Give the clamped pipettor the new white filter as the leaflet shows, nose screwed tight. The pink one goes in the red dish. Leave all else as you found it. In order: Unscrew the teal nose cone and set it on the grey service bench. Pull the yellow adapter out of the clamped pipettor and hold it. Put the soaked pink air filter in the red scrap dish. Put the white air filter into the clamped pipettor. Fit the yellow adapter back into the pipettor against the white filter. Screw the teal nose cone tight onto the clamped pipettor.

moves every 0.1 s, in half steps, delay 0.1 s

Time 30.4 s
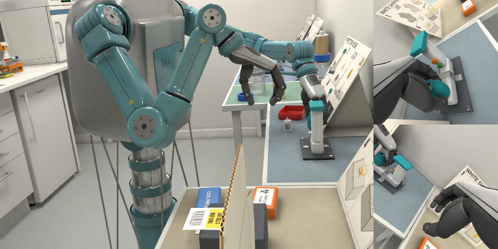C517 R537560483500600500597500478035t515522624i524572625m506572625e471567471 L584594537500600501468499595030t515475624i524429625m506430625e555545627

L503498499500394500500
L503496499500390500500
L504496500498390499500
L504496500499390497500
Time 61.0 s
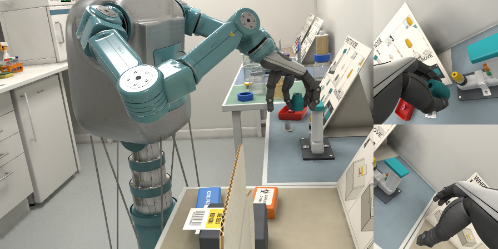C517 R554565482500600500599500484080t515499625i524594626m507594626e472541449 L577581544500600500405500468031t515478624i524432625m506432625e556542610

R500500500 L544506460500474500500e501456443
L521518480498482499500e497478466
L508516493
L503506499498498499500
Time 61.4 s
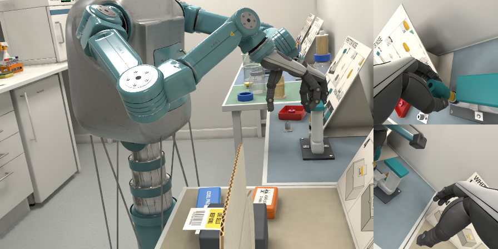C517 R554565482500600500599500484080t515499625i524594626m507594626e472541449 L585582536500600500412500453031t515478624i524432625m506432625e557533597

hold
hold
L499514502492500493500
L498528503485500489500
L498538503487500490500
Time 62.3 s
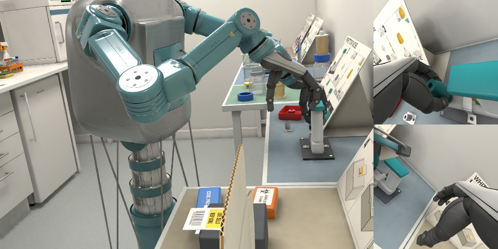C517 R554565482500600500599500484080t515499625i524594626m507594626e472541449 L585591537507599492412502452031t515478624i524432625m506432625e556538601

L500516500
hold
hold
hold
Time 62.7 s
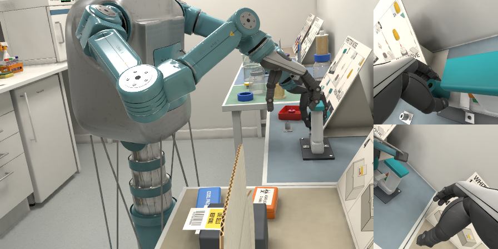C517 R554565482500600500599500484080t515499625i524594626m507594626e472541449 L585594537507599491412502452031t515478624i524432625m506432624e555540601

L499504502500516500500
L501504503500530500500e514490529
L502504501500538500500
L502504501502540501500
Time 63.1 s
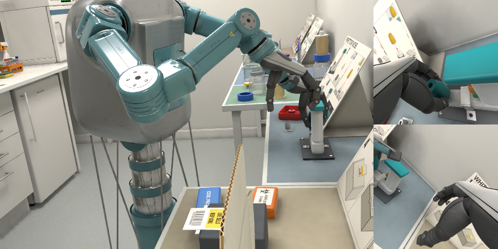C517 R554565482500600500599500484080t515499625i524594626m507594626e472541449 L585594537506599490407502464031t515478624i524432625m506432624e556539604

L502504501502540501500
L502504501500540500500
L502504501500540500500
L502504501502540501500
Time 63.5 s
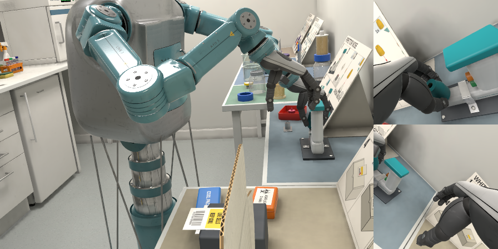C517 R554565482500600500599500484080t515499625i524594626m507594626e472541449 L585594536503599490400502492031t515478624i524432625m506432624e558537611

L500504500506538501500t502480495m500507498e508484523
L500504500511536502500
L498504499513534501500
L498506499514538499500
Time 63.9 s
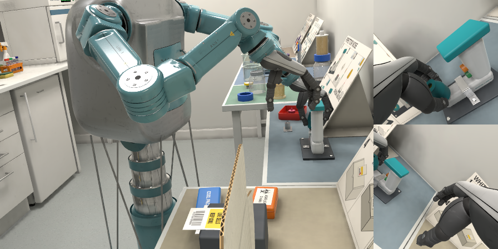C517 R554565482500600500599500484080t515499625i524594626m507594626e472541449 L585594536500600494402501518031t515478624i524432625m506432624e560534616

L498506499510562499500
L499506502506588501500e510472552
L498506503502602501500
L498506503502602501500e510460536
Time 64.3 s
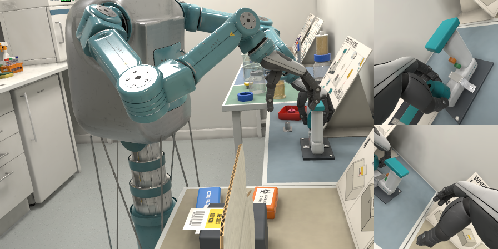C517 R554565482500600500599500484080t515499625i524594626m507594626e472541449 L585594536500600500422500562031t516478624i524432625m506432625e561530622

L498506503501590503500e509454517
L498506503501576503500
L501506503500568500500
L501506503500566500500
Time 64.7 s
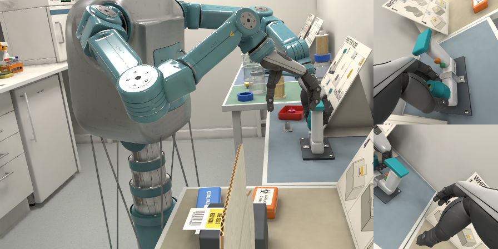C517 R554565482500600500599500484080t515499625i524594626m507594626e472541449 L585594536500600500471500596031t515477624i524432625m506432625e563522626

L501506503500568500500e494538483
L501506503502570501500t500481495i499512497e488556472
L501506503502578501500e485556450
L502506504502592501500t500482495i498511497m500507498
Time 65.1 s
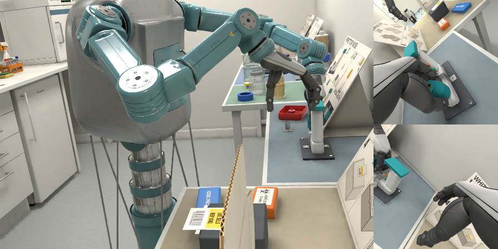C517 R554565482500600500599500484080t515499625i524594626m507594626e472541449 L585594536500600500519500598030t516477624i524432625m506432625e562528622

L501506503500576500500t500491498i499505499m500504499
Lt501500500i499500500m500501500
L501504503500496500500t501501500i500499500m500499500
L501504503500470500500t500501500i500498500m500498500
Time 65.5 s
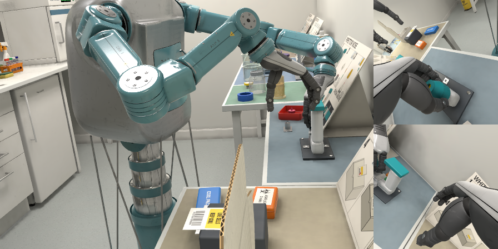C517 R554565482500600500599500484080t515499625i524594626m507594626e472541449 L584594536500600500556500583033t516479624i524431625m506431625e560532610

L502504504503448499500t500502500i500498500m500498500
L503500502501430498500t500503500i500497500m500497500
L502498501501418498500t500504500i500493500m500494500
L500498500498418499500i499494500m500494500
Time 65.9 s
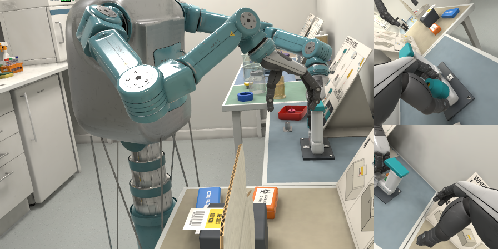C517 R554565482500600500599500484080t515499625i524594626m507594626e472541449 L585595537500600501518499598039t516481624i524427625m506427625e561533620

L497498498497422501500i499497500m500497500
L496500500499424502500e492520523
L497500498499416502500i500501500e478562510
L502500501500402500500e472574493
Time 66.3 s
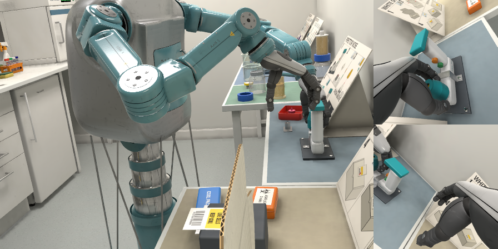C517 R554565482500600500599500484080t515499625i524594626m507594626e472541449 L584595537500600501464499593046t516483624i523423625m506423625e561531628

L504498500499390497500
L505496499499384497500
L504498498501382498500
L501500498501382498500e480526403
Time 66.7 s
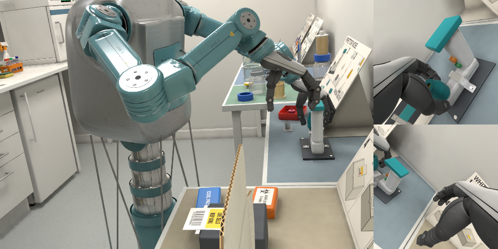C517 R554565482500600500599500484080t515499625i524594626m507594626e472541449 L585594536499600500409500541045t516483624i524423625m506423625e556544622

L500500500501382498500t500495500i500505500m500505500
L500498500503382499500
L497500501502412501500i500505500m500505500
L495502501503456499500t500502500i500505500m500505500
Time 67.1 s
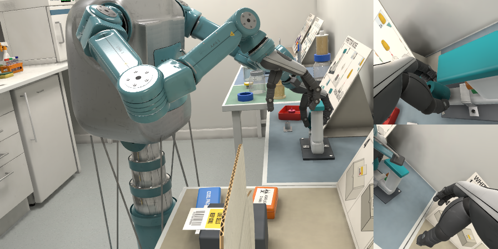C517 R554565482500600500599500484080t515499625i524594626m507594626e472541449 L585594536500600499408500462038t515480624i524428625m506427625e550549602

Li500505500m500505500
Li500501500m500505500
Lt500496500i500502500m500501500
Lt501487498i499506498m500504498
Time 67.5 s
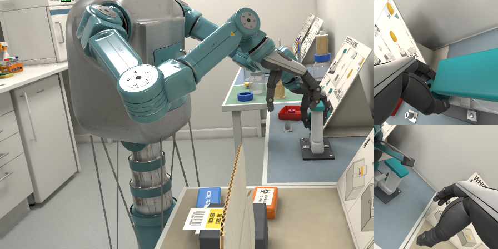C517 R554565482500600500599500484080t515499625i524594626m507594626e472541449 L585594537501600500412501452036t515482624i524430626m506431626e548549596

L500500500499520502500t501481497i499509498m500507497
L501500498499560502500t501482496i499510497m500509497e523494557
L500500500500592500500t501482496i499512497m500510497
L500500500500606500500
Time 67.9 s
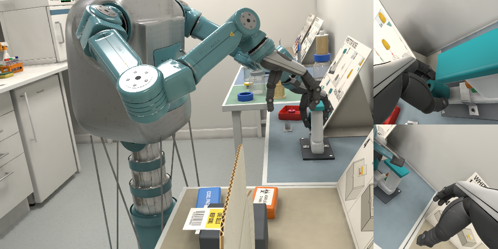C517 R554565482500600500599500484080t515499625i524594626m507594626e472541449 L585594536500600500403500477031t515477624i524432625m506432625e550549601

L500500500500608500500e526478596
L498500499499608502500t501481496
L497502501499606502500
L497502501499606502500
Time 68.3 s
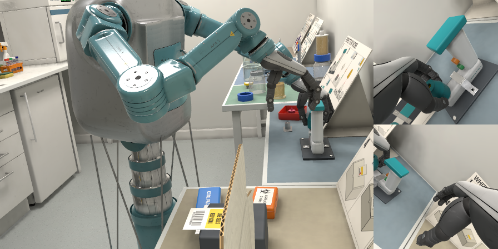C517 R554565482500600500599500484080t515499625i524594626m507594626e472541449 L585594536500600500414500551030t516477624i525432625m506432625e556544620

L497502501501602503500e519456536
L499502502501594503500
L499502502499586502500
L501502503500582500500
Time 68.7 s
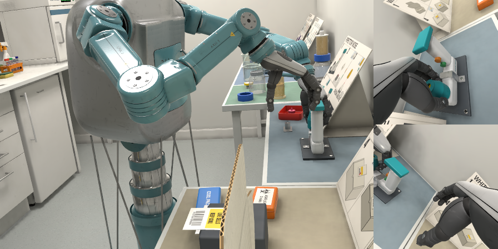C517 R554565482500600500599500484080t515499625i524594626m507594626e472542449 L585595536500600501468499595030t515477624i525432625m506431625e559537628

L501502503500580500500
L501502503502584501500
L501502503501594503500
L501502503501590503500t501488497i498508498m500507498
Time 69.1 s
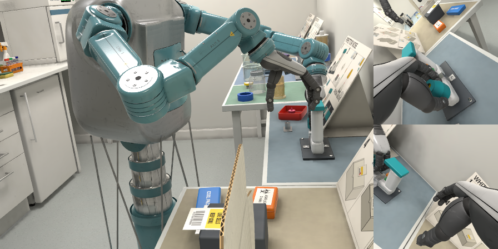C517 R554565482500600500599500484080t515499625i524594626m507594626e472541449 L585595536501600500527499596030t516477624i525431625m506431625e560536622

L499500502501554503500t500497500i500502500m500502500
L499500502502512501500t500501500i500499500m500499500
L499500502500480500500t499501500i500499500m500498500e504496525
L501502503500458500500t500502500i500498500
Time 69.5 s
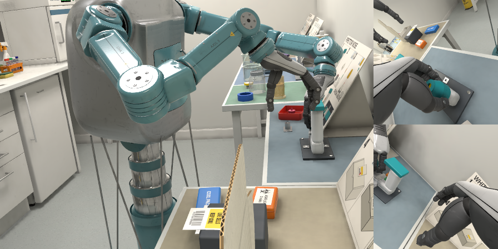C517 R554565482500600500599500484080t515499625i524594626m507594626e472541449 L585595536500600500554500584034t516478625i525429626m506430626e559535610

L501502503502434501500t500502500i500498500m500498500
L501502503502416501500t500505500i500494500m500494500
L497500501500412500500i499494499m500493499
L497500498498414499500m500496500e493512544
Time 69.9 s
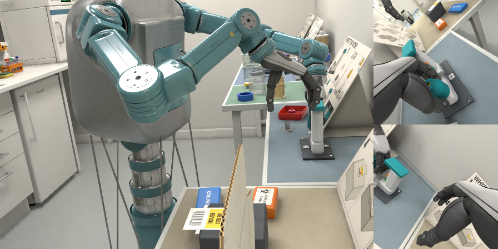C517 R554565482500600500599500484080t515499625i524594626m507594626e472541449 L585595537500600501508499600042t516482625i525425626m507425626e560535622

L496500495497414501500t500501500i499499500m500499500e481546526
L499500497499404502500m500501500e469570505
L504498500500392500500
L504498500499386497500i500501500
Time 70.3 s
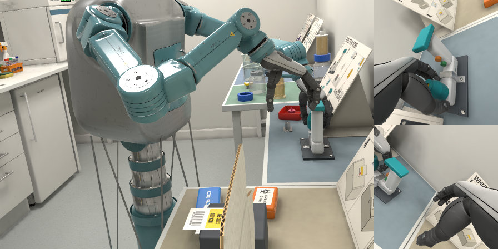C517 R554565482500600500599500484080t515499625i524594626m507594626e472542449 L584595537499600501446499584046t515484625i524422625m507423625e557542628

L503498499499384497500
L503500499501382498500
L502500501503380499500t500498500i500502500m500502500
L500502500503382499500t500495500i500505500m500505500
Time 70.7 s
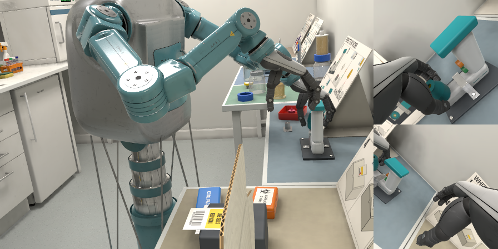C517 R554565482500600500599500484080t515499625i524594626m507594626e472541449 L585595536499600499402500517046t515484625i524423625m507423625e551551617

L498500499503386499500t500495500i500505500m500505500e468498387
L496500500503420499500t500495500i500505500m500505500
L497500501503464499500t500495500i500505500m500505500
Lt500495500i500505500m500505500
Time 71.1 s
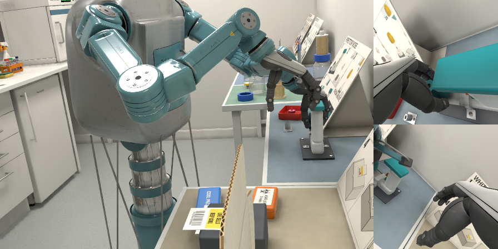C517 R554565482500600500599500484080t515499625i524594626m507594626e472541449 L584595536500600500412500453035t515478625i524429625m507429625e545553596

Lt500497499i500501499m500501499
Lt500489498i499504499m500504499
L500500500500516500500t501482495i499507498m499507497
L502500501500554500500t501480495i499509498m499509497
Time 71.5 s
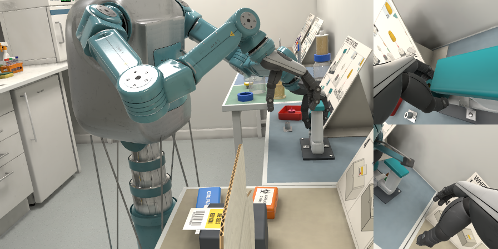C517 R554565482500600500599500484080t515499625i524594626m507594626e472541449 L584595536500600500412500453032t515477624i524430625m507430625e545552595

L502500501500590500500t501480495i499510498m500510497
L502500501500606500500i499510498e532492601
L502500501500608500500
L502500501500608500500
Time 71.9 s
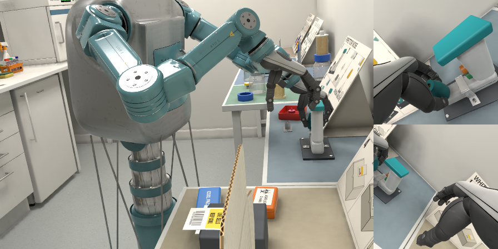C517 R554565482500600500599500484080t515499625i524594626m507594626e472541449 L585595536500600500401500513030t516476624i524431625m506431625e549553610

L500500500499608502500
L499502502499608502500e521460563
L499502502499606502500
L499502502499600502500e523452520
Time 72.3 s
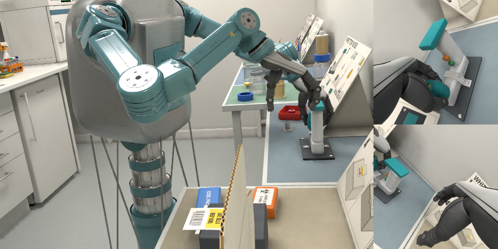C517 R554565482500600500599500484080t515499625i524594626m507594626e472541449 L584595536500600501437500578030t516476624i524431625m507431625e554547626

L502500501499594502500
L502500501500590500500
L502500501500590500500
L502502501499594502500
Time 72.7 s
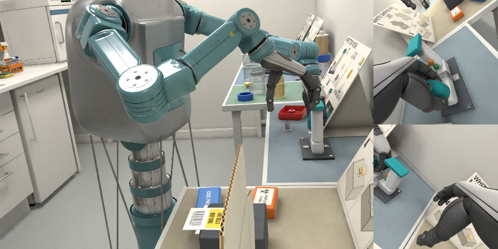C517 R554565482500600500599500484080t515499625i524594626m507594626e472541449 L585595536501600501499499600030t515476624i524431625m507431625e558539626

L502502501499600502500
L500500500500582500500t501490498i499505499m500505499
L500500500500540500500t499500500i500501500m500501500
L500500500500498500500t500501500i500499500m500499500
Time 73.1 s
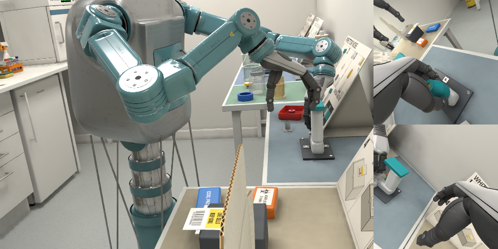C517 R554565482500600500599500484080t515499625i524594626m507594626e472541449 L585595536500600500556500583031t516477625i524431626m507431626e558538611

L499500502500472500500t500501500i500498500m500498500
L501502503501450498500t500501500i500498500m500498500
L502502501501426498500t500502500i500497500m500498500e504504574
L500502500500412500500t500505500i500494500m500494500
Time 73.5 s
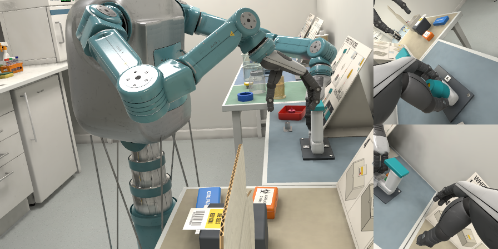C517 R554565482500600500599500484080t515499625i524594626m507594626e472541449 L585595537501600501533499594036t516479625i524428626m507428626e558539615

L497500501499408502500m500495499e490520557
L497498498499408502500i499497500e481534537
L499498497498404499500i499500500
L503498499498400499500
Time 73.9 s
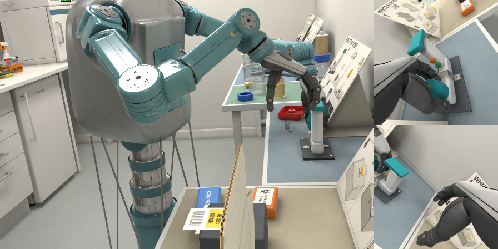C517 R554565482500600500599500484080t515499625i524594626m507594626e472541449 L584595537500600501469499595045t515483625i524423626m507423625e557542627

L503500499498396499500
L503500499500390500500
L501500498501384498500
L501500498501382498500
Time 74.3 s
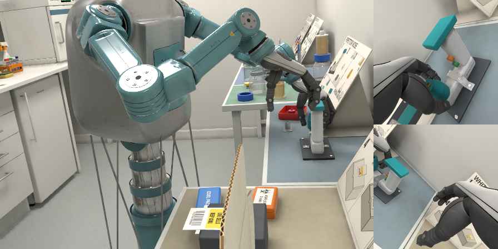C517 R554565482500600500599500484080t515499625i524594626m507594626e472541449 L585595536499600500413499549045t515483625i523423626m507422625e553549623

L502500501501382498500t500495500i500505500m500503501e475516395
L499502502502382501500t500494500i500506500m500505501
L500500500503396499500i500506500m500505500
L496500500503438499500t500500499i500506500m500506500
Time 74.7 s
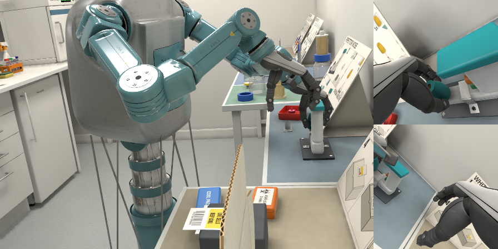C517 R554565482500600500599500484080t515499625i524594626m507594626e472541449 L585595536500600499405499468038t515480625i523428626m507426626e547554603

L499500502503478499500t500501500i500506500m500506500
Li500501500m500506500
Lt500495500i500504499m500502499
Lt501487498i499506498m500504498
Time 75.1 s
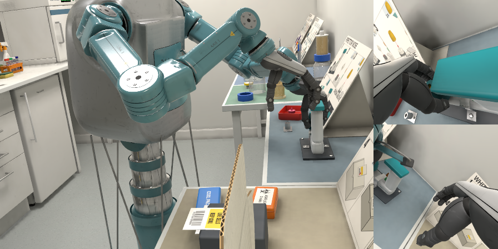C517 R554565482500600500599500484080t515499625i524594626m507594626e472541449 L585595537500600500412500452034t515481625i524431626m507432626e544553595

L498500499500530500500t501485497i499508498m499505498
L500500500500572500500t501485497i499510498m499507498e526502571
L500500500500600500500
L500500500499606502500t501485497
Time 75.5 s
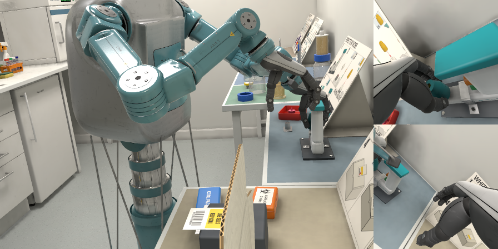C517 R554565482500600500599500484080t515499625i524594626m507594626e472541449 L585595536500600500402501482031t515478624i524432626m506432625e546554602

L500502500499608502500t501483496i498511497m500508497
L499502502500608500500t501481495i498512497e525470586
L499502502500608500500t501480495m500509497
L499502502501608503500
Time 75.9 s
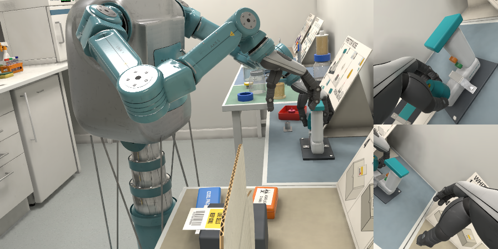C517 R554565482500600500599500484080t515499625i524594626m507594626e472541449 L585595536501600501417500556030t515477624i524432626m506432625e552551621

L499500502501602503500i498513496
L499502502499596502500e521458512
L501502503499590502500
L501500503499588502500
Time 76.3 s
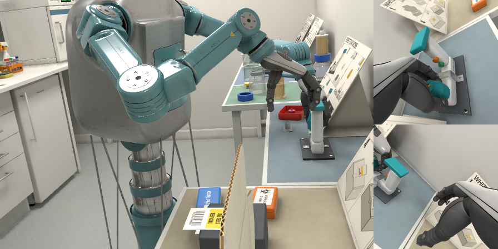C517 R554565482500600500599500484080t515499625i524594626m507594626e472541449 L585595536500600501474500597030t515477624i524432626m506432625e556542628

L501500503500590500500
L501502503500598500500
L501502503502598501500t501484496i499510497m500508497
L501500503501566503500t500494499i500504499m500503499
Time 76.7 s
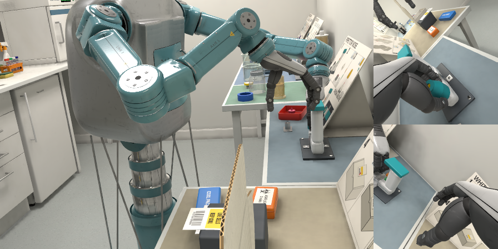C517 R554565482500600500599500484080t515499625i524594626m507594626e472541449 L584595536501600500539500592030t515477624i524432626m506432625e558539618

L501500503499522502500t500501500i500499500m500499500
L501500503500486500500t500501500m500499500
L501500503503464499500t500502500i499498500m500499500
L502500501503440499500t500502500m500499500
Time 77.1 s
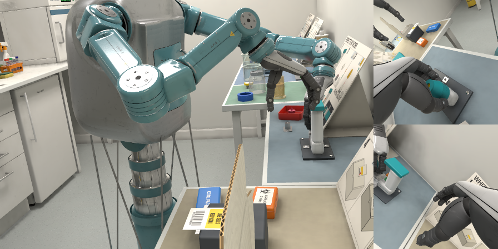C517 R554565482500600500599500484080t515499625i524594626m507594626e472541449 L584595537500600500550500587034t514478624i524430626m506429626e558538611

L502502501500418500500t500505500i500495500m500495500e503504575
L500502500500408500500i500493499m500493499e499504571
L498498499498408499500t501503500i500494499
L498498496498410499500i500498500m500498500
